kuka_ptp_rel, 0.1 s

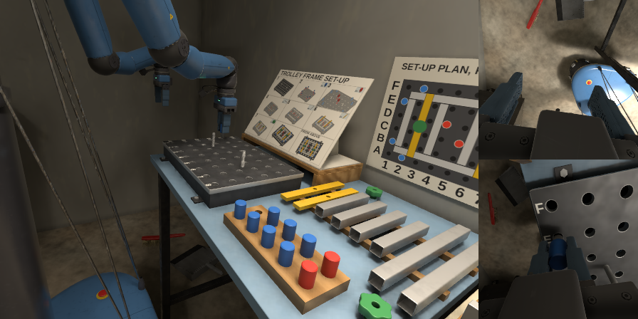R joints -31 32 58 0 -89 34, 541 66 92, 0 0 -100, -5 -100 0, 24. L joints 35 13 94 0 -107 -35, 433 464 131, 0 0 -100, 0 -100 0, 94. Torso joints 832. Base. Camera 35 -772 331, 54 77 -34, 83 -55 9

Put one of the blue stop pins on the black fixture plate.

R: PTP_REL {A1 -0.02, A2 0.07, A3 -0.55, A4 0.00, A5 0.49, A6 0.27}
R: GRIP(13.4)
